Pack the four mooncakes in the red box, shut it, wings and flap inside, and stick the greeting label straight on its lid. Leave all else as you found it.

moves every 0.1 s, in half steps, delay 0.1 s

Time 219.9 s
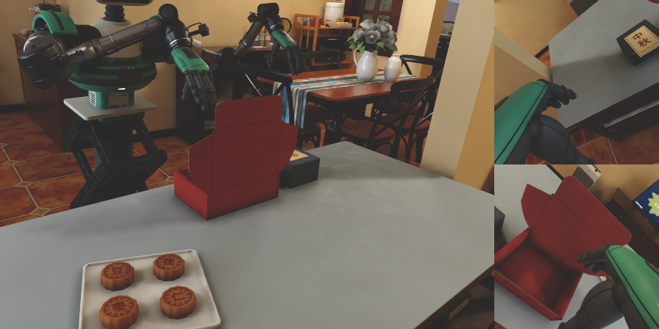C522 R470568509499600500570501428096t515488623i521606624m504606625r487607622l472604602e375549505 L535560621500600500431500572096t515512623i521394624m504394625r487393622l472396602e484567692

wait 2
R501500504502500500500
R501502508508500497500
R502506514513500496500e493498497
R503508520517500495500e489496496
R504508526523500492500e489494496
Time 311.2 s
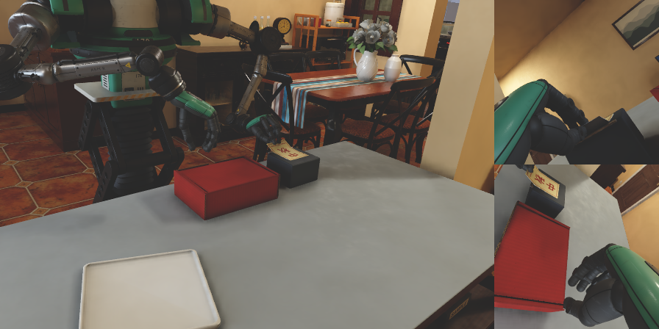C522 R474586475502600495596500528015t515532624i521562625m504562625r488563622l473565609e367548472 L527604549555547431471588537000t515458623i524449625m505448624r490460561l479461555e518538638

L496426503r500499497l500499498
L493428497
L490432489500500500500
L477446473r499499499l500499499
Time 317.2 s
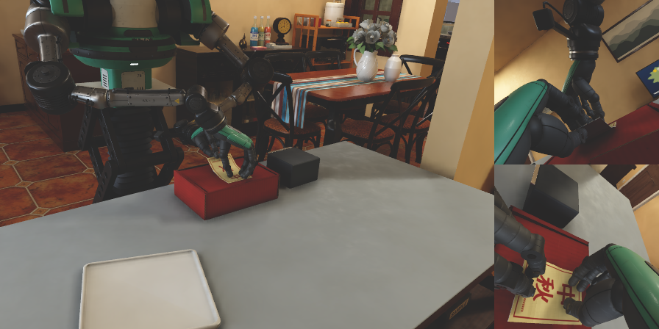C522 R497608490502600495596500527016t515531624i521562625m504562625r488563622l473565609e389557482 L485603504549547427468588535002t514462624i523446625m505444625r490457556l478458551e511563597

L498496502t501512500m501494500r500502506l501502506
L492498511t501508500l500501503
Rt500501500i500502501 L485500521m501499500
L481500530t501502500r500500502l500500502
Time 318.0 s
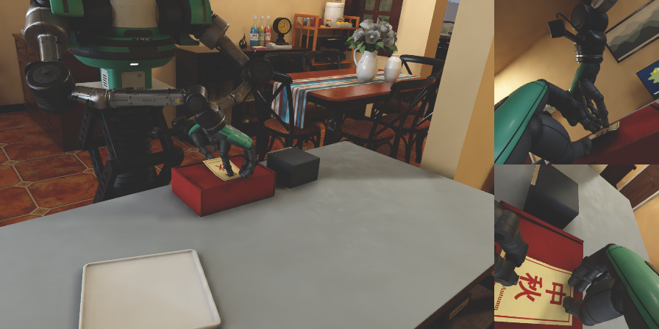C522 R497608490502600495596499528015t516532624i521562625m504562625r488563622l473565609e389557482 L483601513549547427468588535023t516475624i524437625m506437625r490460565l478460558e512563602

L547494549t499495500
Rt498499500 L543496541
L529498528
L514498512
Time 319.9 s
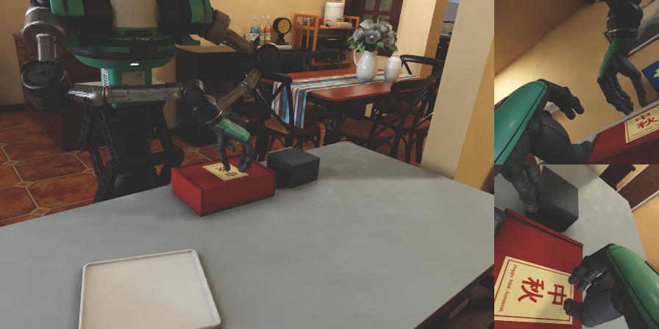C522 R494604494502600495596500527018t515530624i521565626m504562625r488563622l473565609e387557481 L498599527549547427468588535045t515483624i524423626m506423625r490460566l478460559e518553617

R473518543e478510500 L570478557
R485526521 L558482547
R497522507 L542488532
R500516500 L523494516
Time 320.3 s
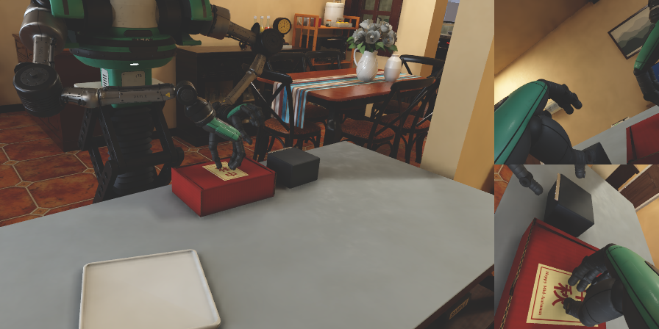C522 R489608501502600495596500527016t515531624i521563625m504562625r488563622l473565609e382559480 L511594538549547427469588535060t515490624i524416626m506415625r490460566l478460559e520540632

R500504500
R498490500t500501500
R497476505t500501500
R485474523
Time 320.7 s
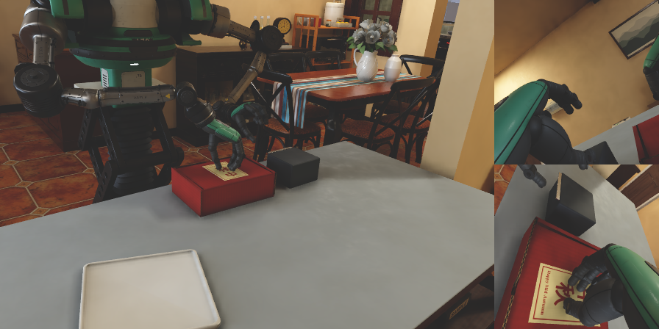C522 R489607501501600495596500527016t515531624i521562625m504562625r488563622l473565609e382559481 L513594539549547427469588535060t515491624i524416626m506415625r490460566l478460559e519538635

R470486541
R470506541
R480520528
R492526511
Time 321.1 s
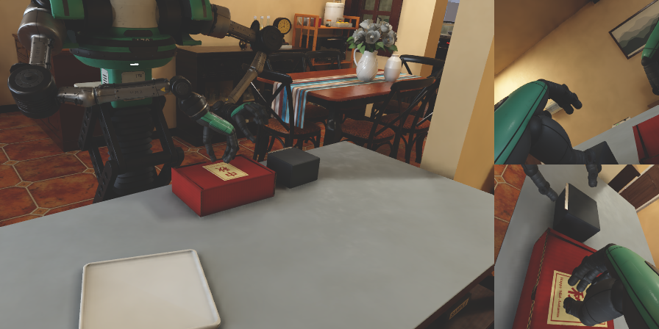C522 R484606508502600495596500527016t515532624i521562625m504562625r488563622l473565609e379560481 L512594539549547427469588535060t515491624i524416626m506415625r490460566l478460559e519538635

R498524502
hold
hold
hold
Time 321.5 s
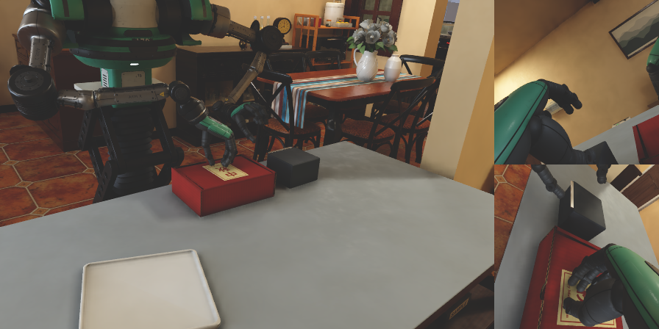C522 R484609509502600495596500527016t515531624i521562625m504562625r488563622l473565609e378561481 L512594539549547427469588535060t515491624i524416626m506415625r490460566l478460559e519538635

hold
R500490500t500497500i499503500m500503500r500503500l500502500
R498472498t500491500i499510500m500509500r500508500l500508500
R489446492t500485500i500515500m500514500r500510500l500511500
R475434482t500486500i500514500m500514500r500511500l500513500
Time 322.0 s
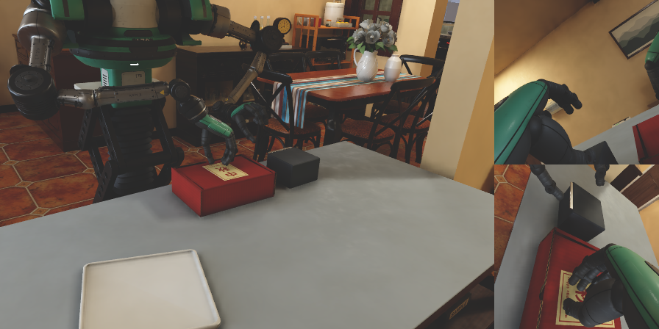C522 R483607509501600495596500527022t515528625i521566625m504565625r488566622l473568610e378561481 L513594539549547427469588535060t515491624i524416626m506415625r490460566l478460559e519538635

R452436467r500510500l500510500
R432446455i500503500e431462473
R420452446
R420454446
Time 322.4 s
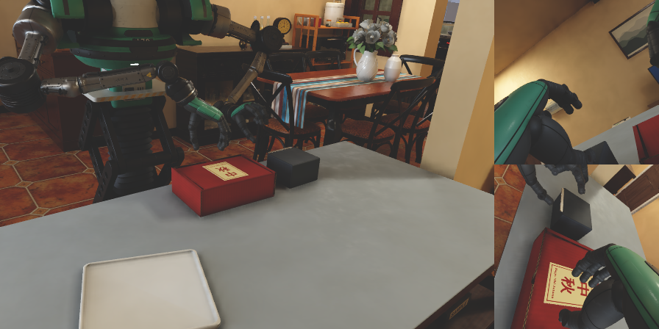C522 R475595503502600495596500527049t515515625i521579625m504579625r488578622l473582610e370555476 L513594539549547427469588535060t515491624i524416626m506415625r490460566l478460559e519538635

R425456450
R431460453
R445468462
R461478474
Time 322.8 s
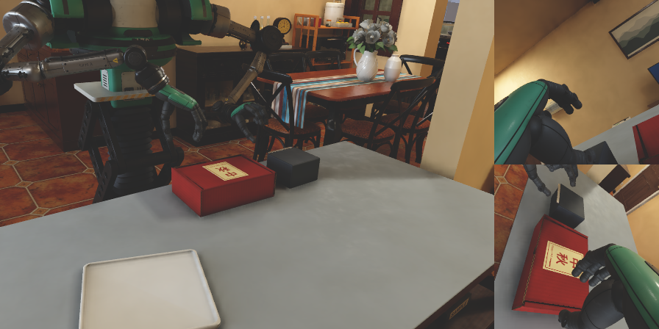C522 R460586493502600495596499527050t515514625i521579625m504579625r488579622l473582610e353547474 L513594539549547427469588535060t515491624i524416626m506415625r490460566l478460559e519538634

R480488487
hold
hold
R500500500498500500500
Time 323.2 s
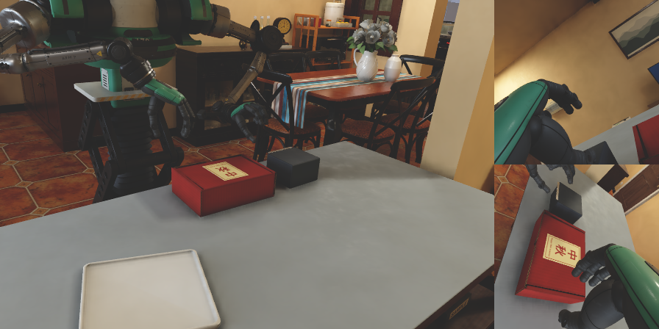C522 R455583489502600496596499527050t515514625i521579625m504579625r488579622l473582610e348544474 L513594539549547427469588535060t515491624i524416626m506415625r490460566l478460559e519538634

hold
hold
hold
hold
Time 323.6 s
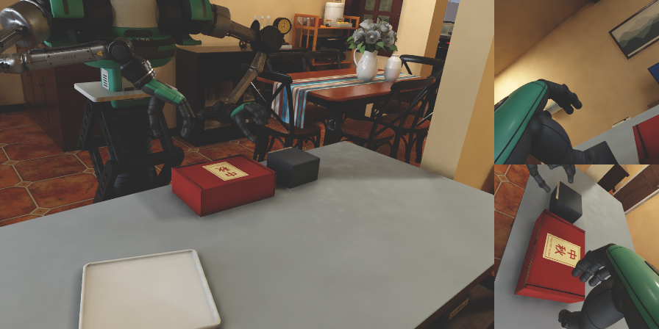C522 R455583489502600495596500527050t515514625i521579625m504579625r488579622l473582610e348544474 L513594539549547427469588535060t515491624i524416626m506415625r490460566l478460559e519538634

hold
R500500500
hold
hold
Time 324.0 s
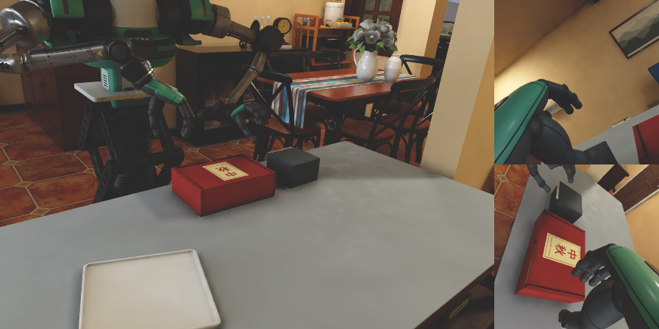C522 R455583489502600495596500527050t515514625i521579625m504579625r488579622l473582610e348544474 L513594539549547427469588535060t515491624i524416626m506415625r490460566l478460559e519538634

hold
hold
hold
hold
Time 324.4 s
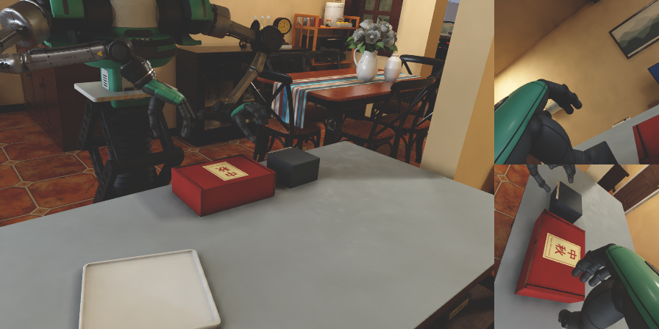C522 R455583489502600495596500527050t515514625i521579625m504579625r488579622l473582610e348544474 L513594539549547427469588535060t515491624i524416626m506415625r490460566l478460559e519538634

done
